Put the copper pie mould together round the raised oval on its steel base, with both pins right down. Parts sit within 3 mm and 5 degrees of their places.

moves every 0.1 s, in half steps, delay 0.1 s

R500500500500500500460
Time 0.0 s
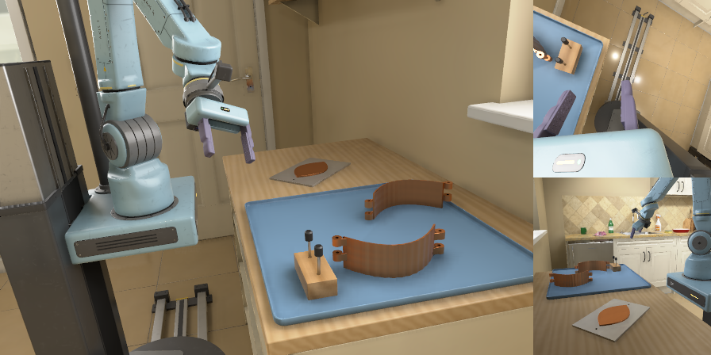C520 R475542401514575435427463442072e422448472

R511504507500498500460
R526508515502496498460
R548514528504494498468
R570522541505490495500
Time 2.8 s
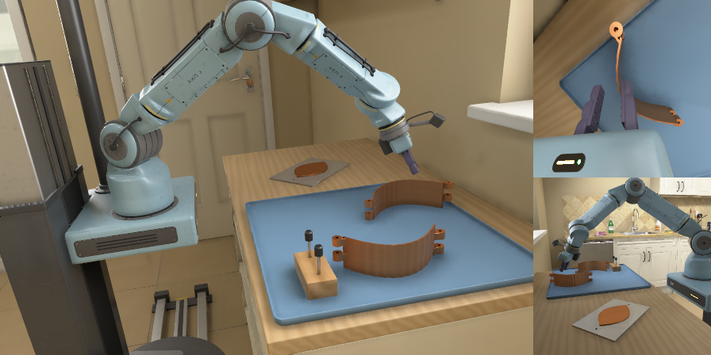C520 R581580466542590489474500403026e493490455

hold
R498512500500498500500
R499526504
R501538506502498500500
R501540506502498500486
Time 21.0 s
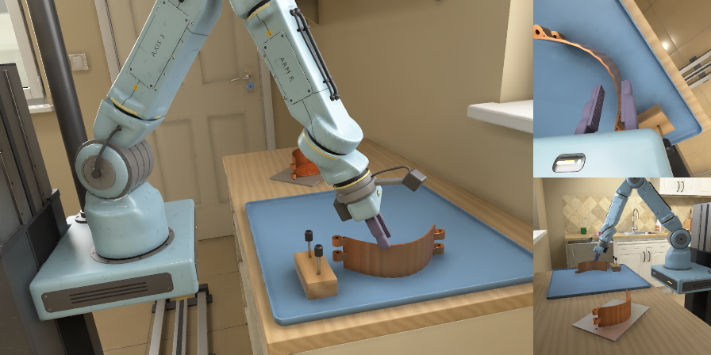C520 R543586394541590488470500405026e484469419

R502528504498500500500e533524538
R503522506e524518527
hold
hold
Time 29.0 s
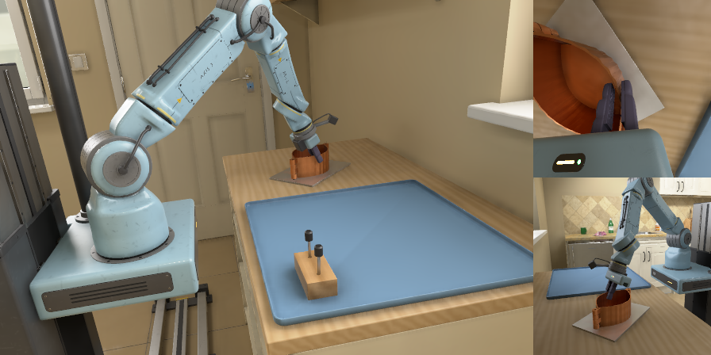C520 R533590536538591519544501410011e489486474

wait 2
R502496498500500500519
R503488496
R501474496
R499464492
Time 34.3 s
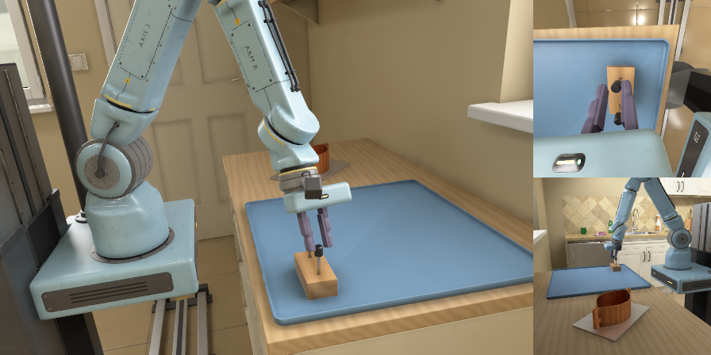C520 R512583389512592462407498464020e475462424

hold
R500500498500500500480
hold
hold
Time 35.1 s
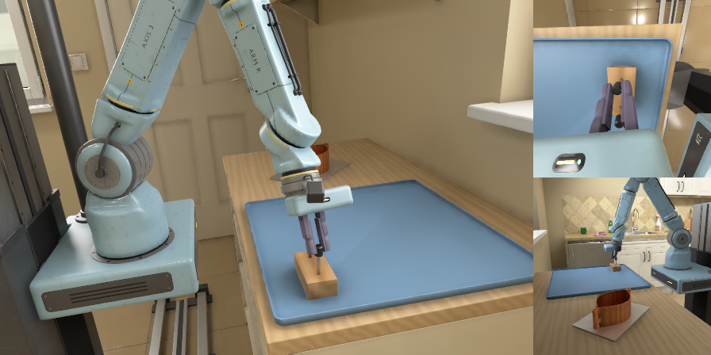C520 R513583389512592462407498464012e475463424

hold
R500488500
R502474500
R502458500
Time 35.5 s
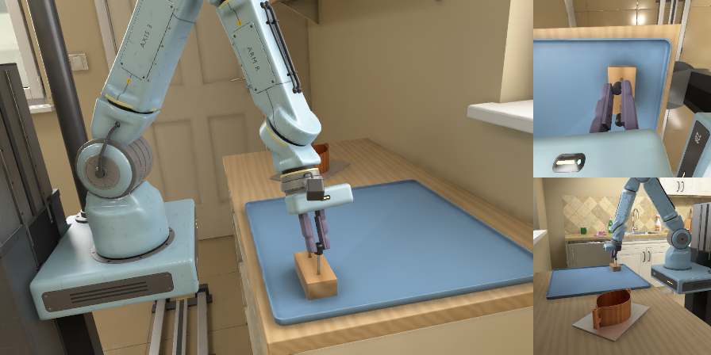C520 R513582389512592462407497464012e474462424

R500446502
R501426508500494500500
R504410516500488500500
R507410539500484500500
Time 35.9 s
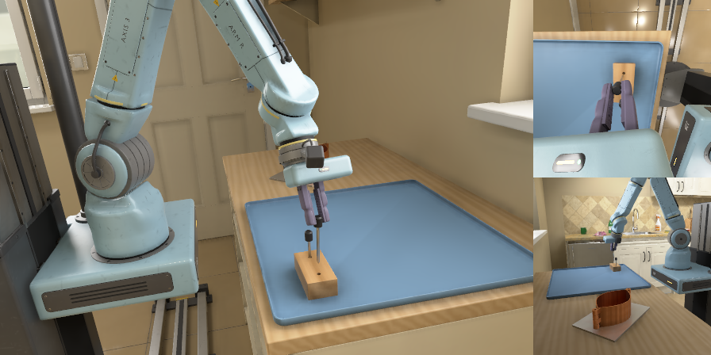C520 R513568390514592462408498461012e462456422

R510422563500482500500
R517448585500478500500
R519470598500476500500
R520490606500476500500
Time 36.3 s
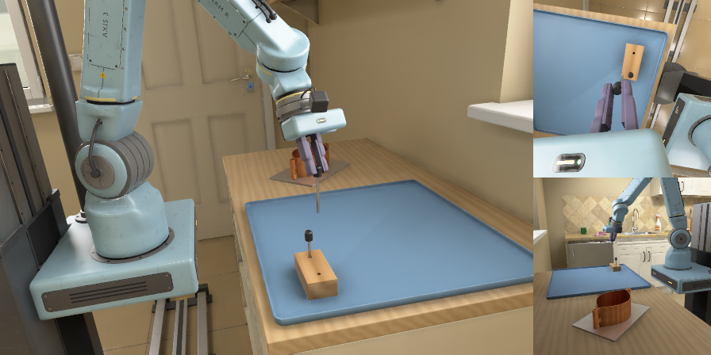C520 R516553405519591464415498448012e447451426

R520502610502474500500
R520508608502474500500
R520506610500474500500
R520504610500472500500
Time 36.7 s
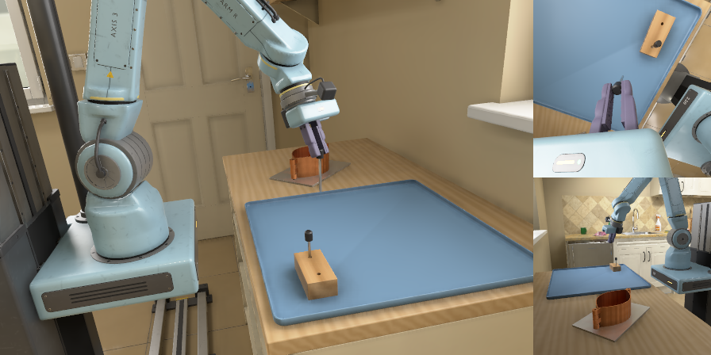C520 R520553429526591469426498433012e448451431

R520506608500472500500
R520506606502472498500
R518506609502470498500
R518506609500470500500
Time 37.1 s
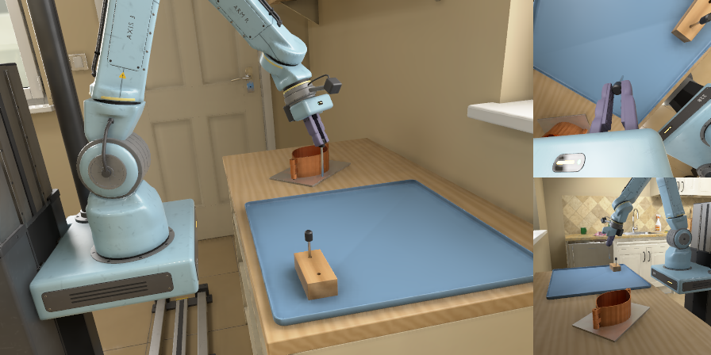C520 R524555452533591475442499418012e453453436

R518506611500470500500
R520506608502470500500
R518506611502470500500
R518506609500470500500
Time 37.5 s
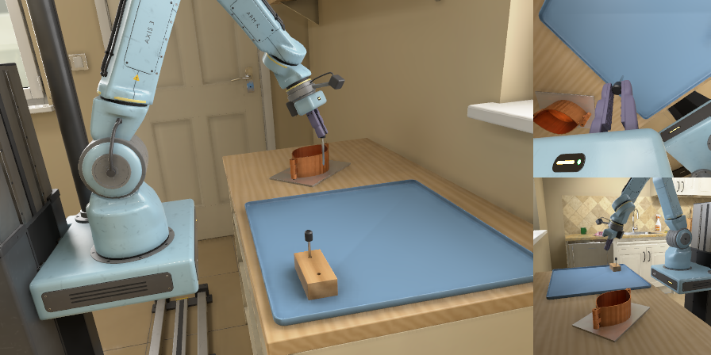C520 R528556476537591484462499408012e461456443

R518506611500470498500
R518506607502472498500
R518506609502472500500
R518506611500472500500
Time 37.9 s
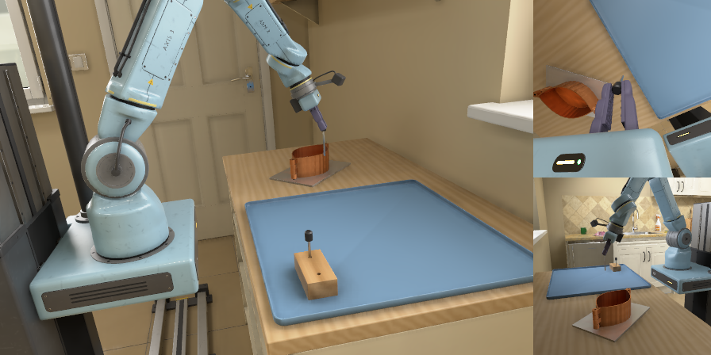C520 R532557500540591493483499401012e469462451

R518506609500472500500
R516506611502472500500
R516506611502472498500
R518506609500474498500e537550550
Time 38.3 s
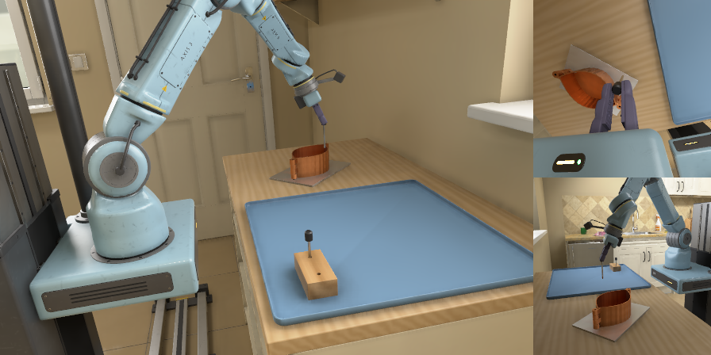C520 R536558524541591501504500400012e478470462

R518506609500476500500
R518508609502476500500
R514508607502478500500
R515510603502480498500
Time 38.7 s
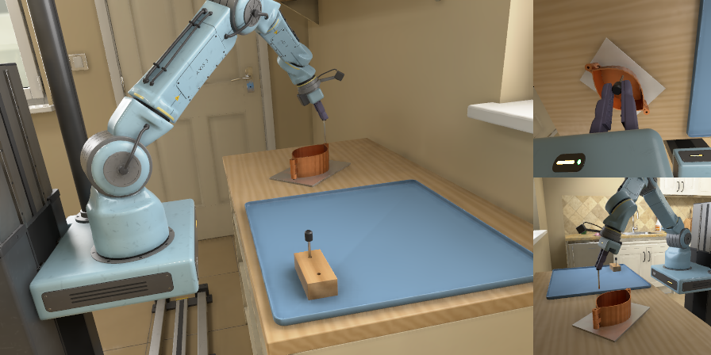C520 R540560548540591509522500402012e485482474

R516516593500482498500
R511518567500488500500
R507518541
R504510518
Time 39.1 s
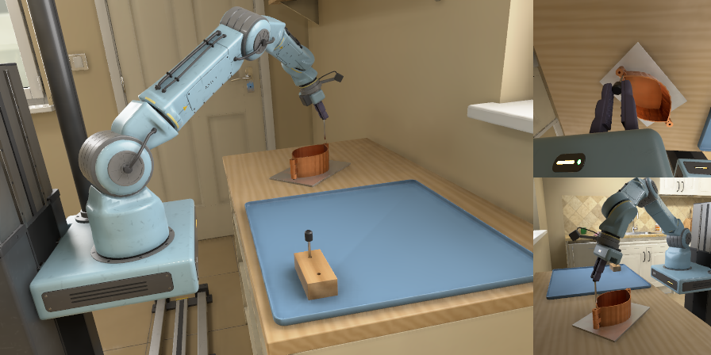C520 R542563565539591513532500405012e488495487

R501502506
hold
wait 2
R500502500
R502508500502498498500
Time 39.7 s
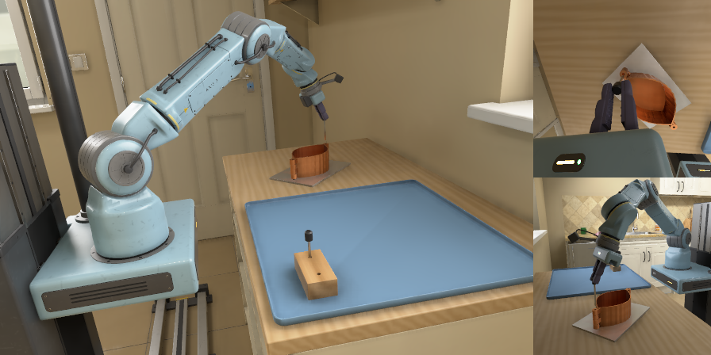C520 R543564567539591513532500405012e488498489

R502512500
R502510500
R500510500
R500512500
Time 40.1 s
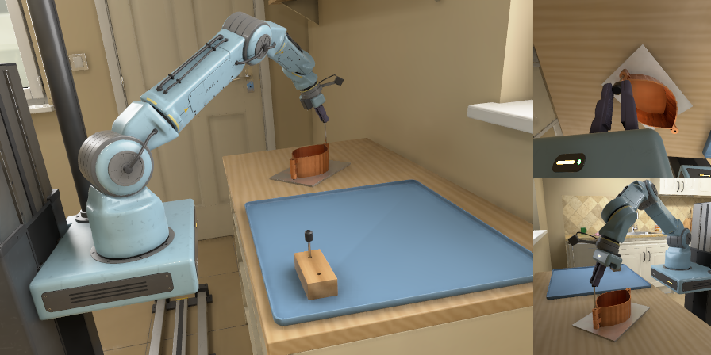C520 R543566567540591514533501406012e488498489

hold
hold
R500500500
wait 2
R500510500
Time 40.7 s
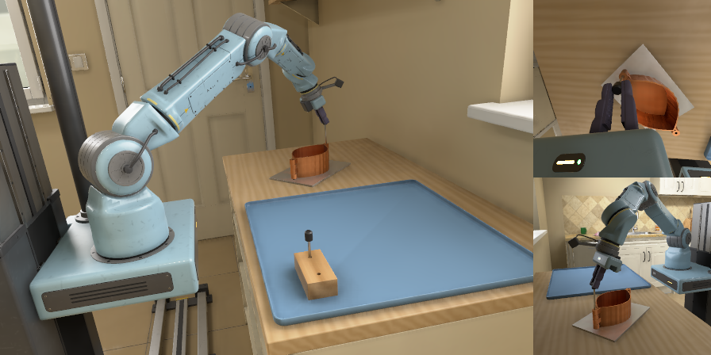C520 R543567567540591514533501406012e489499489

R500522500
R500534500
R498538500
R500538500
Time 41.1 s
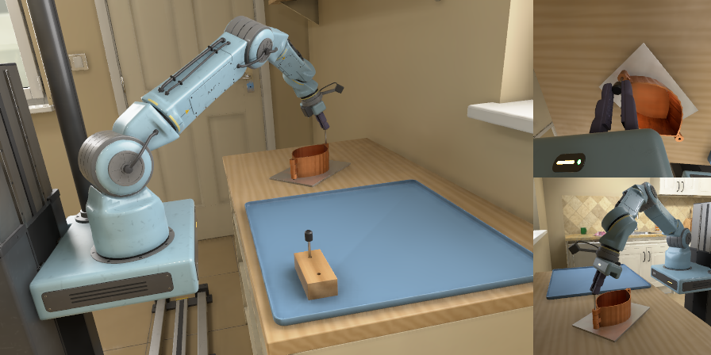C520 R543573567540591514533501406012e489500489

R500538500
R500534500
R500530500
R500524500
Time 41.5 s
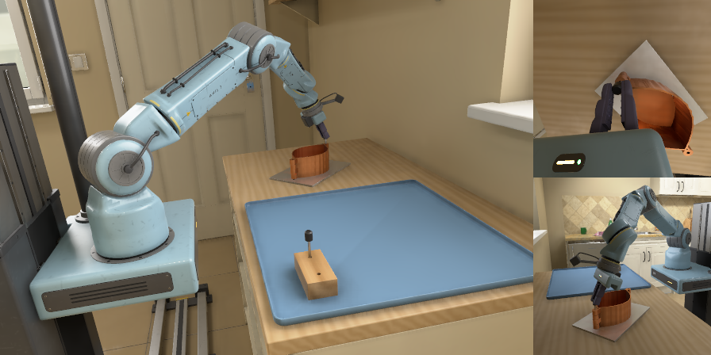C520 R543580567540591514533501406012e490504491

R500518500
R500508500
hold
hold
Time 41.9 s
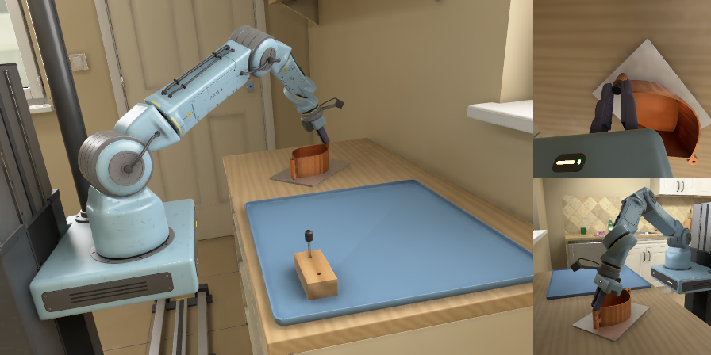C520 R543584567540591514533501406012e491505491

R500500500500502500510
R500500500500502500508
hold
hold
hold
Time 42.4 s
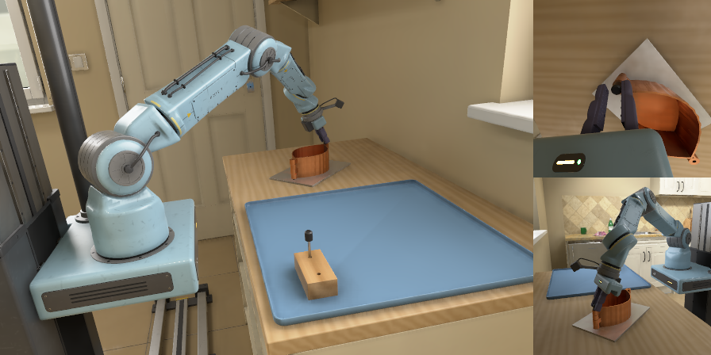C520 R543584567540591514532501405020e491505492

hold
R502496498500500500510
R501488496
R501478494
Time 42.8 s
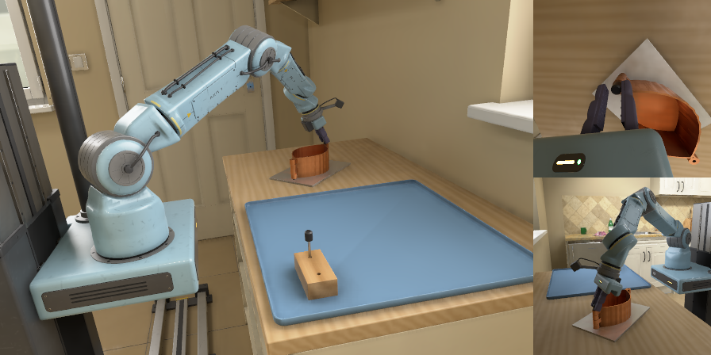C520 R543583567540591514532500405020e491505492

R499470490
R494464467500506502500
R488464437500512502500
R484472409500518500500e491432443
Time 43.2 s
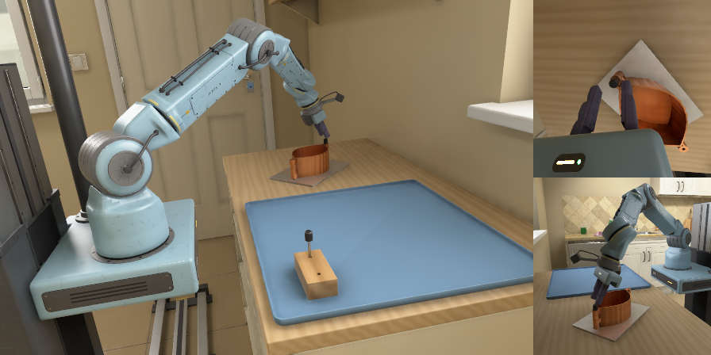C520 R543577563539591513531501405030e490500488

R481484398500524500500e486432441
R480492390500530500500
R480494390498532500500
R478498392498532502500
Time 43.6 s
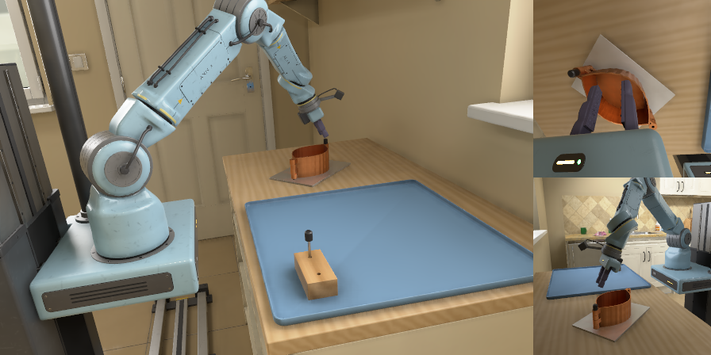C520 R539573542542591507514501401030e487485476

R478500390500532502500
R478498390500534500500
R478498390500536500500
R478498392498536500500
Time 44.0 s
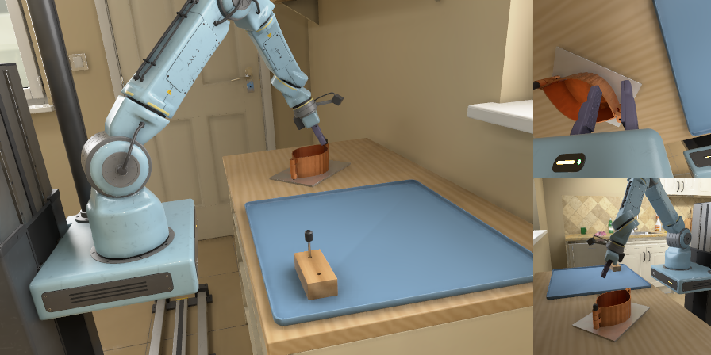C520 R534573518541591497490501401030e480474466

R480500392498536500500
R478500392500538502500
R478498388500538502500
R476498390500538500500
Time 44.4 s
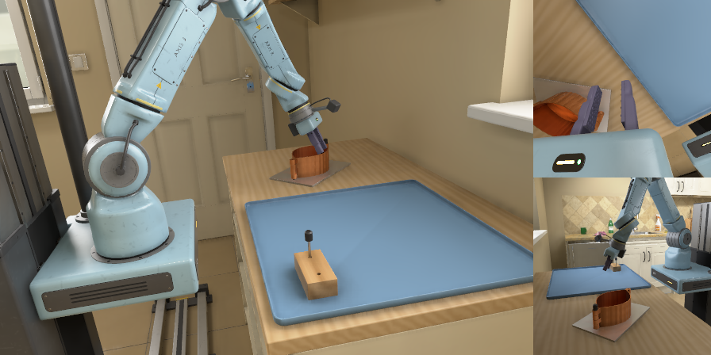C520 R529573495539591486463501407030e474467458

R476500390498538500500
R476500392498536500500
R476498390500538500500
R476498392500538500500
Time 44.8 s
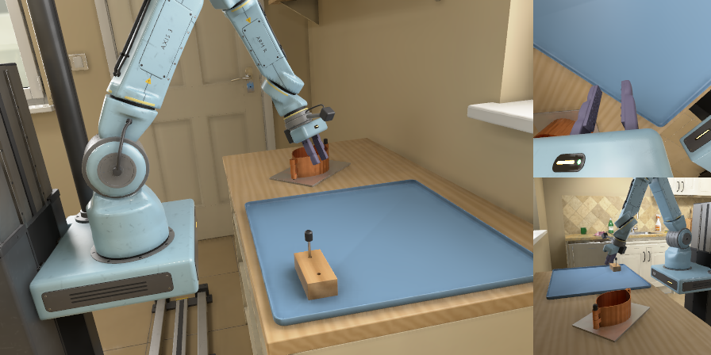C520 R524572471533591475439500421030e469461451

R476498392500536502500
R476500394500534502500
R476498392500534500500
R476500392498532500500
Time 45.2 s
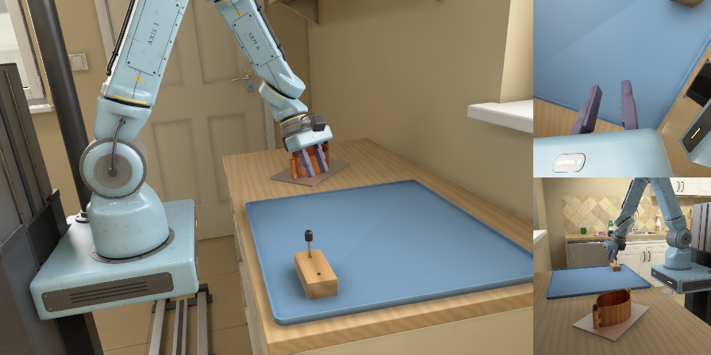C520 R518572447525591468420501440030e465458443

R476500392498532500500
R476500394500530500500
R477502396500528500500
R477506400500526500500
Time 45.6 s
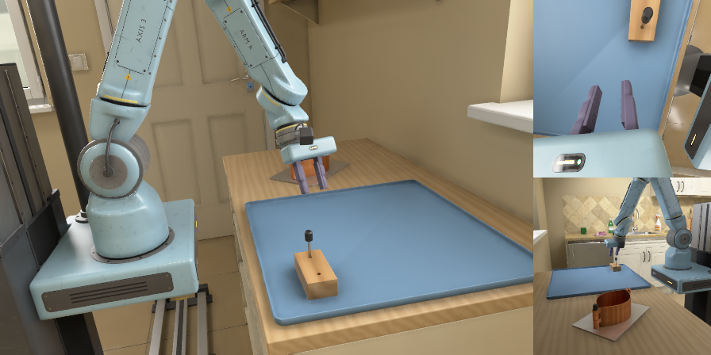C520 R513572424516591463408500461030e463456435

R478510408500522502500
R483514434500512500500
R491516459498506500500
R496510484
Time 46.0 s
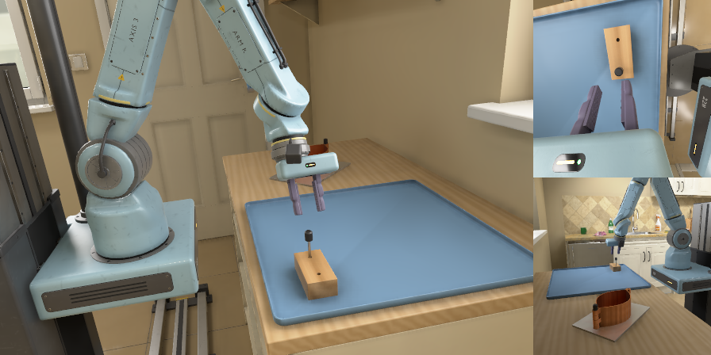C520 R509574405510592461403500476030e464456429

R499504496500500500500
hold
hold
hold
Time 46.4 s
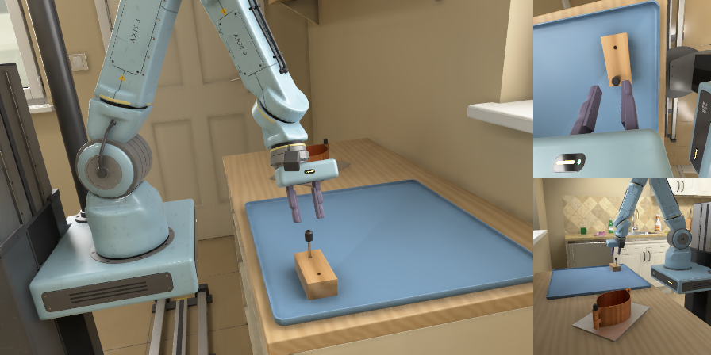C520 R508576403509591461403500477030e465457429

R502516498504500499500
R504530498508500499489
R508536497508500499500
R508530499
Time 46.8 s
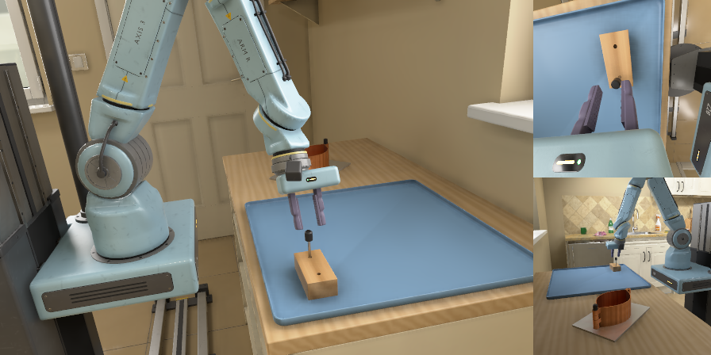C520 R509580402510593464403501477026e468458428

R506518501500500500500
hold
hold
R500500500500500500481
